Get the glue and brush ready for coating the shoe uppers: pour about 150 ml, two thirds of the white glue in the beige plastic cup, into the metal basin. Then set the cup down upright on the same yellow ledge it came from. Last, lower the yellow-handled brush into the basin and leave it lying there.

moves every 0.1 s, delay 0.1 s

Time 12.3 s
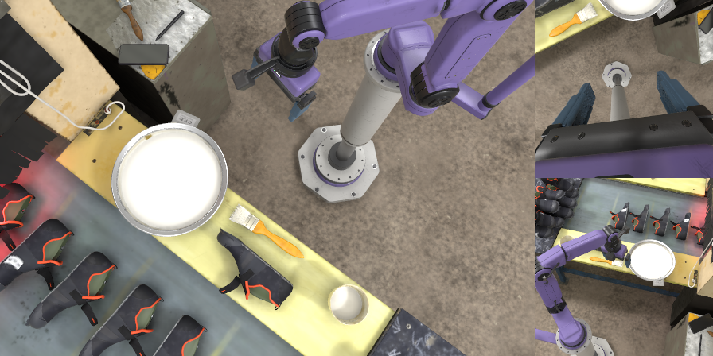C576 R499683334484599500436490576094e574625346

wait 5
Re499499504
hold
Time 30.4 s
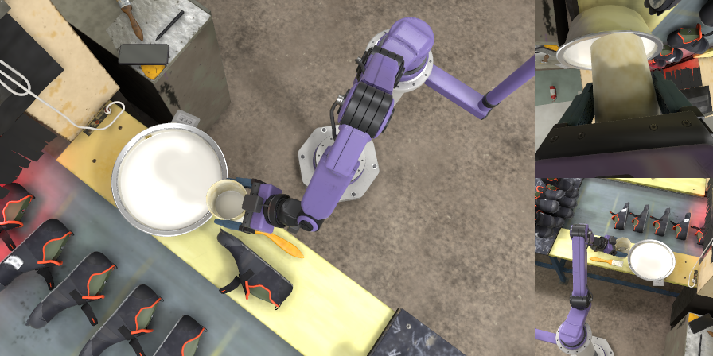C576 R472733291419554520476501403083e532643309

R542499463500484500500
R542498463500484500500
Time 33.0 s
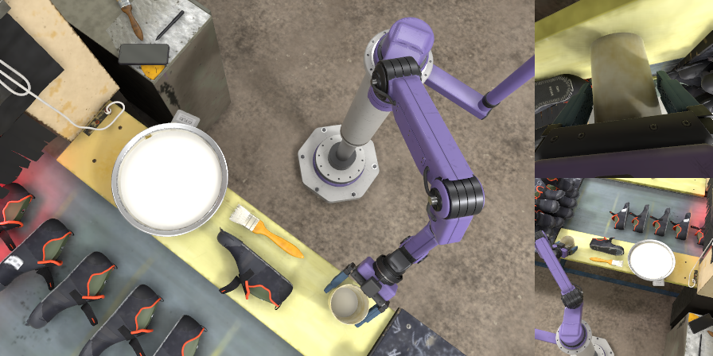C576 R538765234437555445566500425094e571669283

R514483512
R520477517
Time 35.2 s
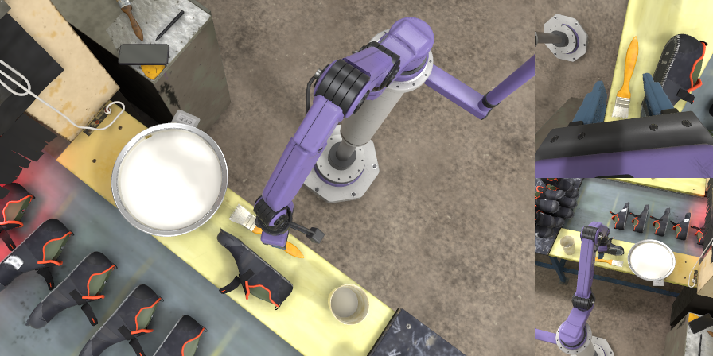C576 R501750278517598490473495404056e519643318

R477536508497517486500
R483534506497515489500
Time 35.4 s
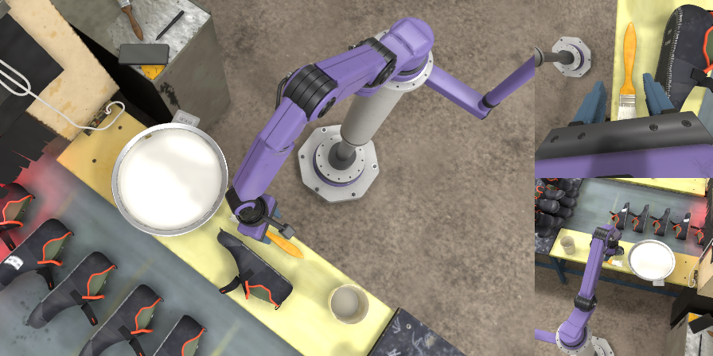C576 R494757280528595485459497409056e509650319

R488528504497511492500
R491520503498505496500
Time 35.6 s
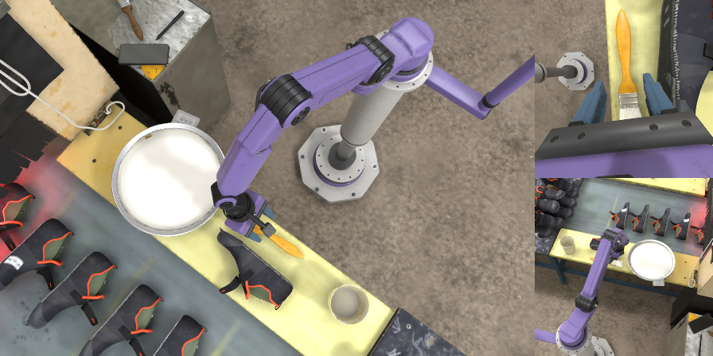C576 R490765282534592479448500414056e501658319

R494513502
R497506502
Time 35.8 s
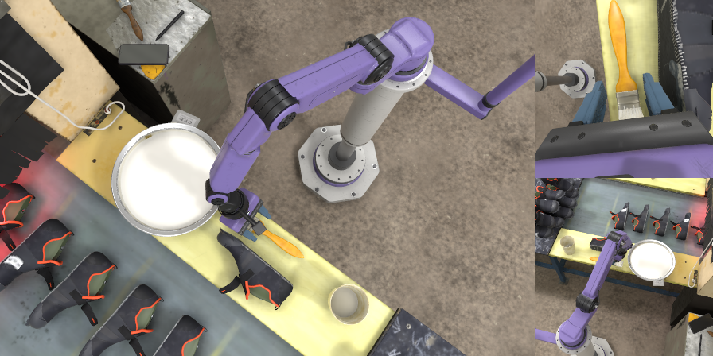C576 R488770282537590476445500417056e497663320

R499502501
hold
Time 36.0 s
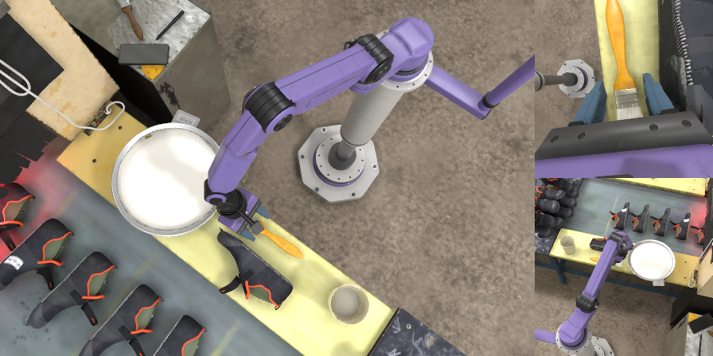C576 R488771283537590476445500417056e496664320

hold
R500504500500501500500
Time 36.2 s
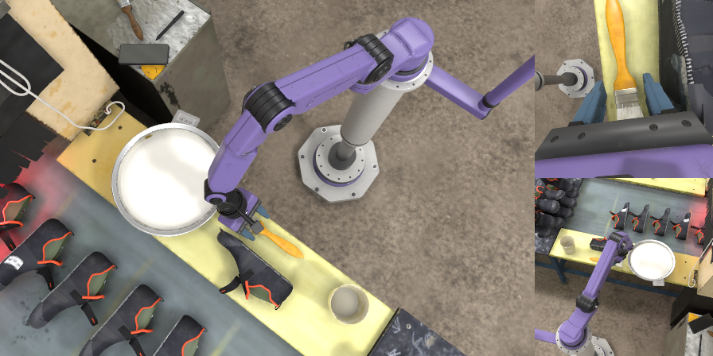C576 R488772283537590476445500417056e496664320

R500508500
R500508500
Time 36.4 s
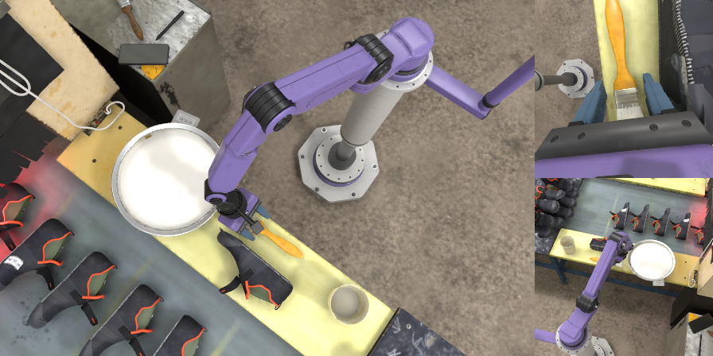C576 R488772283536590476444500417056e496664320

R500507500
hold
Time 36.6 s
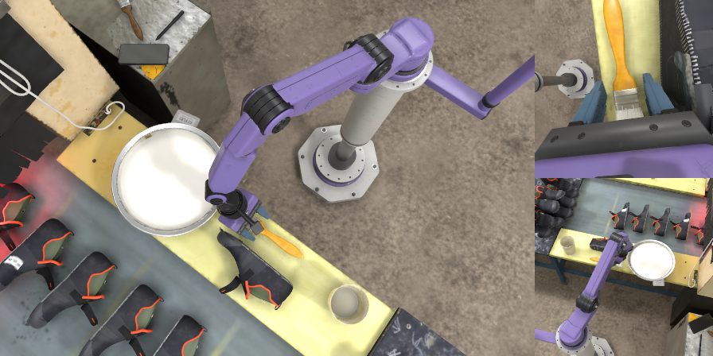C576 R488774283537590475444500417056e495666319

hold
R500500500500500500496
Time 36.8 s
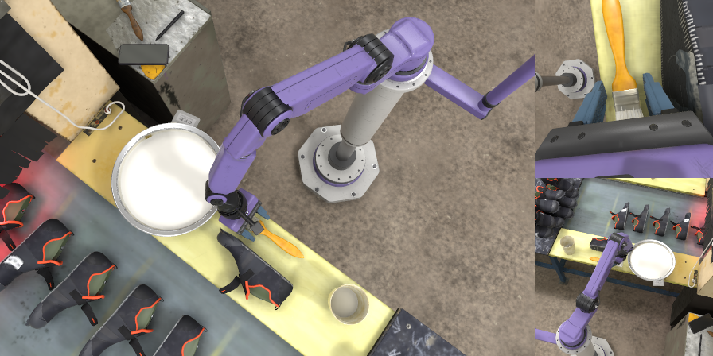C576 R488775283536590475444500417056e495666319

hold
hold
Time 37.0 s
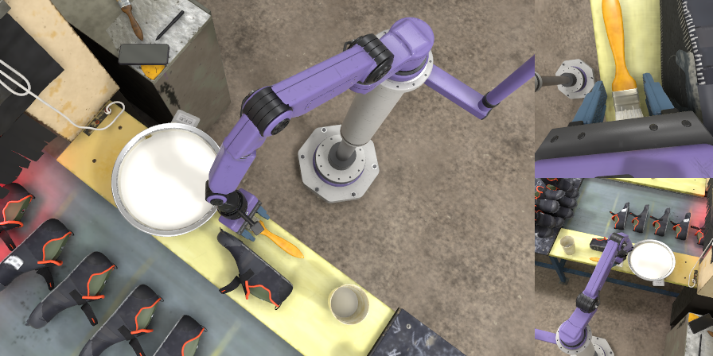C576 R488775283536590475444500417056e495666319

hold
R500500500500500500496
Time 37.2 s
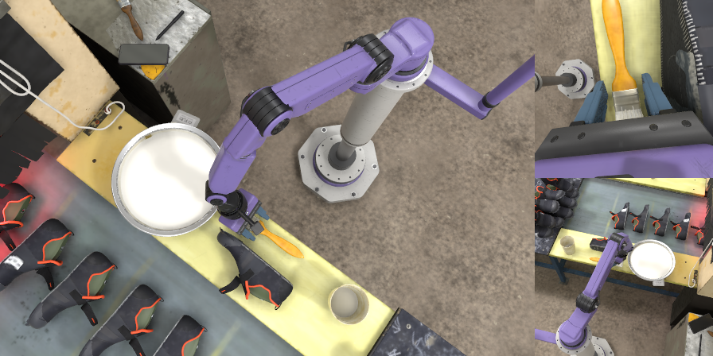C576 R488775283536590475444500417052e495666319

hold
R500500500500500500496
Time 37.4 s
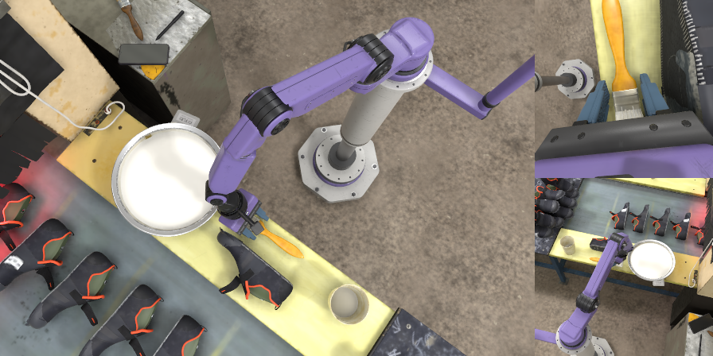C576 R488775283536590475444500417048e495666319

hold
R500500500500500500496
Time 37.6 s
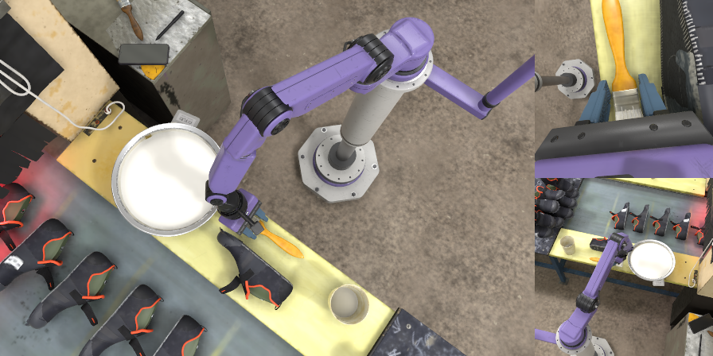C576 R488775283536590475444500417044e495666319

hold
R500500500500500500496
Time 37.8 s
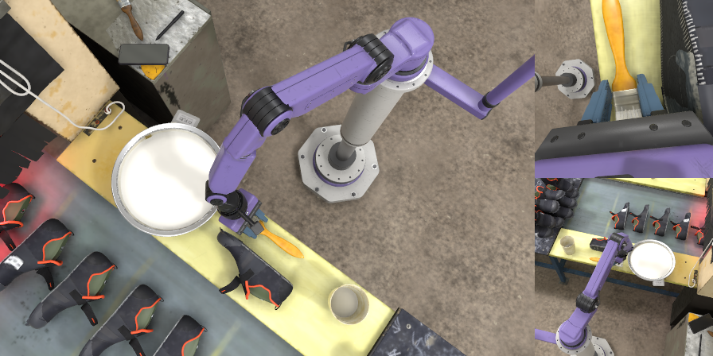C576 R488775283536590475444500417040e495666319

hold
R500500500500500500496
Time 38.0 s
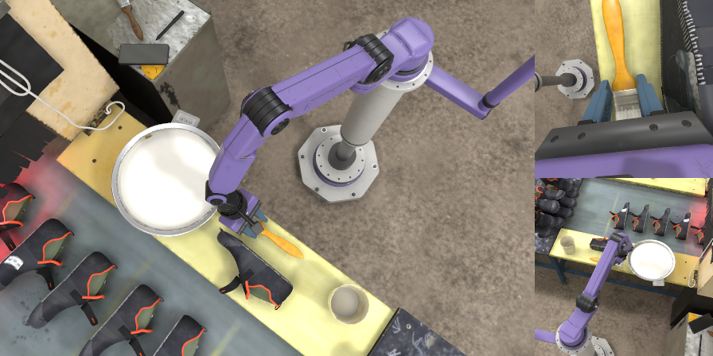C576 R488775283536590475444500417040e495666319

hold
hold
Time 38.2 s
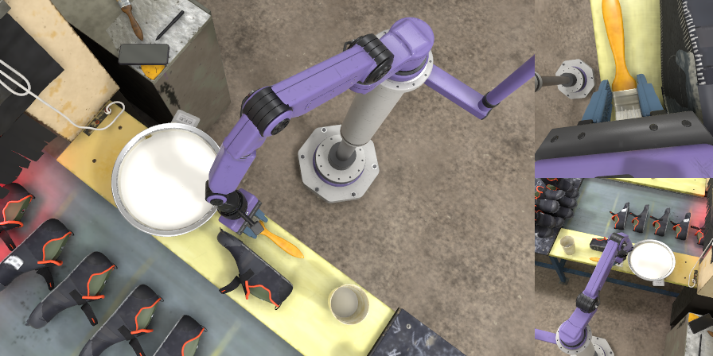C576 R488775283536590475444500417040e495667319

R500491500
R500481500500500500505
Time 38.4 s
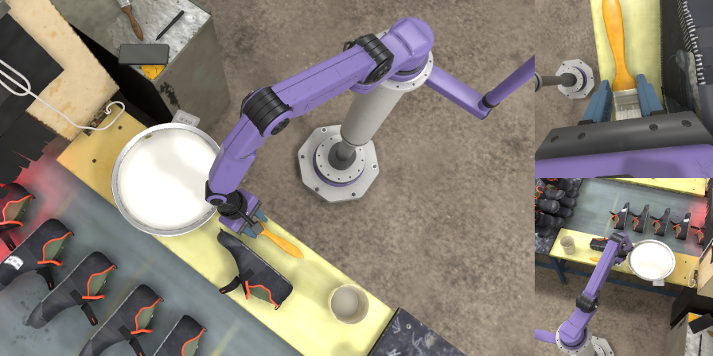C576 R488775283536590475444500417040e495667319

R500471500
R500464500
